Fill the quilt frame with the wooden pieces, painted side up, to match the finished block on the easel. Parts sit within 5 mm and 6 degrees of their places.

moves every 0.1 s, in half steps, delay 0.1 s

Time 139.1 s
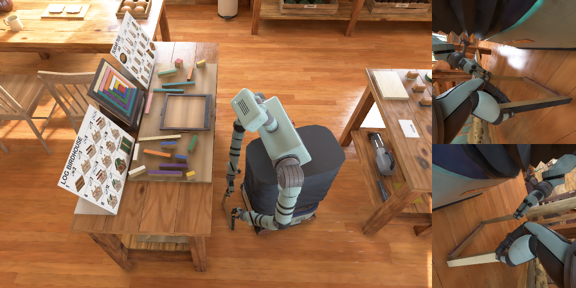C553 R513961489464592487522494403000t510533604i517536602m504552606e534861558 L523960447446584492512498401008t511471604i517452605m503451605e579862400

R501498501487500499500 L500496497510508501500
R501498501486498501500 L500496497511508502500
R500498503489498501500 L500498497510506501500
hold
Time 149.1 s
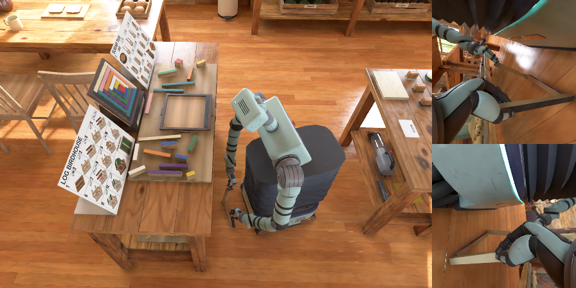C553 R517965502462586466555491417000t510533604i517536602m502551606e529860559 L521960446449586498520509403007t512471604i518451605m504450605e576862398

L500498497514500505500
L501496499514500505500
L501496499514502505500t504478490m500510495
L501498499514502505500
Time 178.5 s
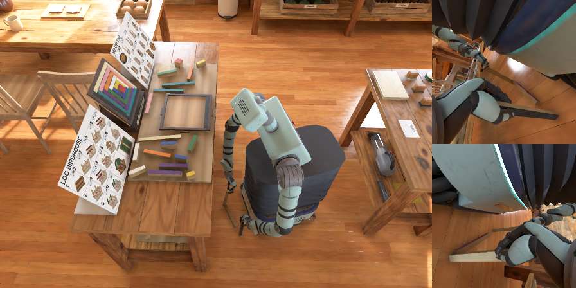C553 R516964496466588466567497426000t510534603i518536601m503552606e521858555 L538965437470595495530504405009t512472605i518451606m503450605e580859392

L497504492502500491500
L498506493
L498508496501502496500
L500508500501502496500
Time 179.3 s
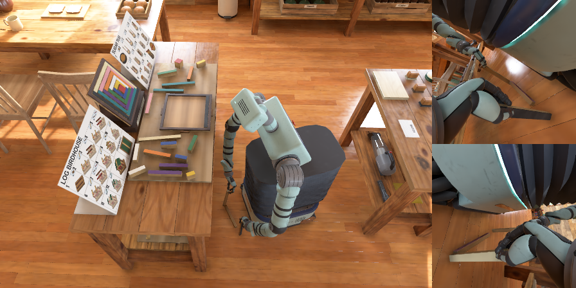C553 R517964496466588466567497426000t510534603i518536601m503552606e521858555 L537969435477597497530504405005t513470604i518454604m503450606e573860393

L501506501
L500506500
L500504500
Lt499496499i500501500
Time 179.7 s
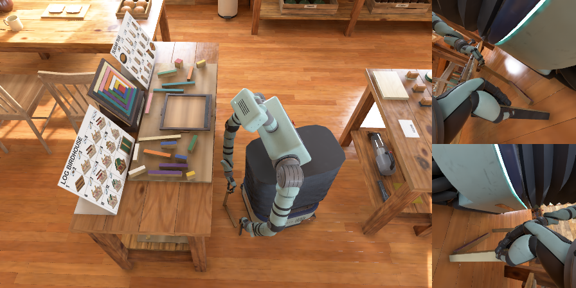C553 R516964496466588466567497426000t510534603i518536601m503552606e521858555 L537971435477597497529504404006t514470605i517453604m503450605e572861396

L501498501
hold
Li500501500m500504498
hold
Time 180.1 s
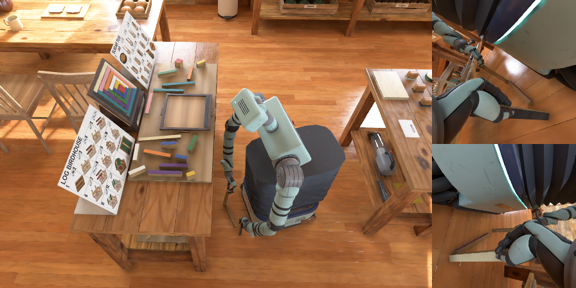C553 R516964496466588466567497426000t510534603i518536601m503552606e521858555 L537971435477597497529504404005t513470605i517454605m503450605e571861397

L501498501t499496499i500501500
L502498504497500500500
L502498504496500502500
Rt502518492m501483491 L502496504496500502500
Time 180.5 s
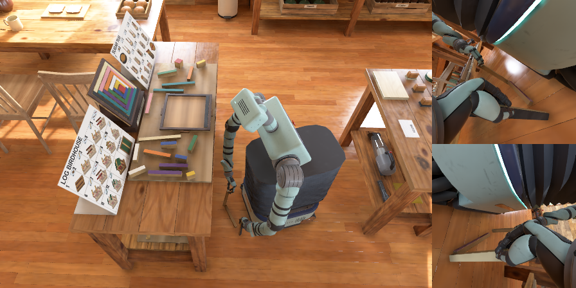C553 R516964496466588466567497426000t510534603i518536601m503552606e521858555 L537972436477597496529503404005t513470605i517455605m503450605e572861397

L502496504
Li500501499
Lt498495498
Rt501517492
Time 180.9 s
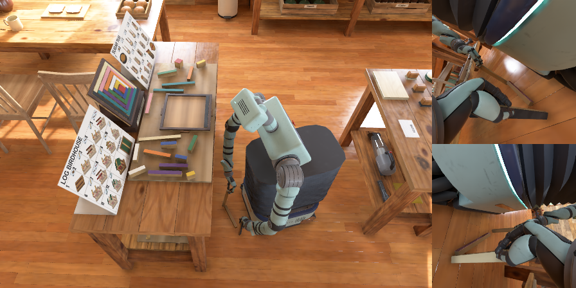C553 R516964496466588466567497426000t510535603i518536601m499551606e521858555 L538971436477597494529501404005t513470605i517455605m503450605e573861397

hold
L499498501
L497498503499500499500
L497498503
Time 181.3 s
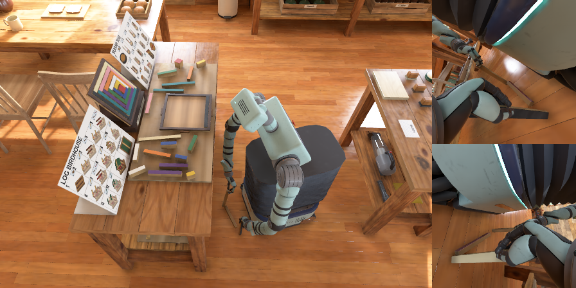C553 R516964496466588466567497426000t510535603i518536601m499551606e521858555 L538972436477597494529501404004t513469604i517455604m503450605e573861397

L499500501499500499500m501505498
Rt500516493m505483491 L500498503499500499500
L501498501
hold
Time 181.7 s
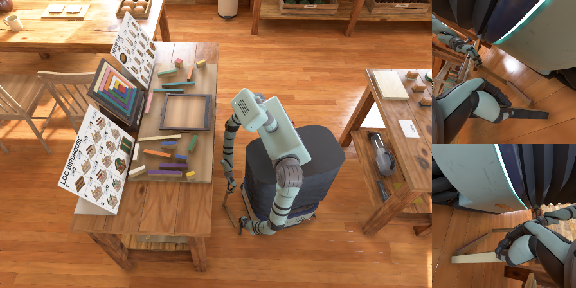C553 R516964496466588466567497426000t510535603i518536601m499551606e521858555 L537972437478597493529500404004t513469604i517455604m503450605e572861397

hold
L503498500t499497499m500503499
L506498500t500499500m500501500
Rt499517493 Lt500501500i500499500m500499500
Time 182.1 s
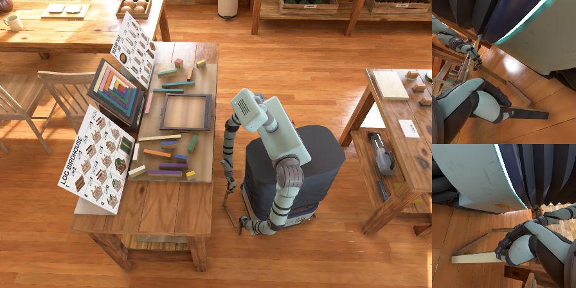C553 R516964496466588466567497426000t510535603i518536601m499551606e521858555 L537972437478597493529500404004t513470604i517456604m503450605e572861397

Lt500501500i500498500m500499500
Lt500502500i500497500m500498500
Lt500503500i500497500m500498500
Lt500506500i500493501m500494500
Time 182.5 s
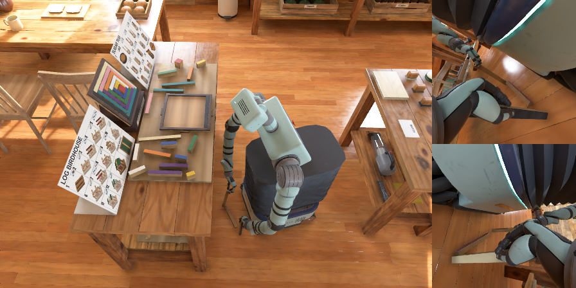C553 R516964496466588466567497426000t509534603i518535601m499551606e521858555 L538972437478597493529500404008t513471604i517454604m503448606e572861397

Lt500508500i500490501m500493500
Lt500507500i500490501
hold
hold
